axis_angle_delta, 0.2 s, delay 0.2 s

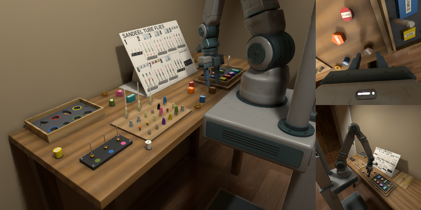R 309 -146 51, -19 8 -98, -40 -92 0, 45. Base. Camera -131 835 480, 54 -71 -46, -80 -60 -3

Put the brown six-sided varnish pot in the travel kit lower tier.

position: 0.0 -0.1 -1.6
base: 0.0 0.0 0.0
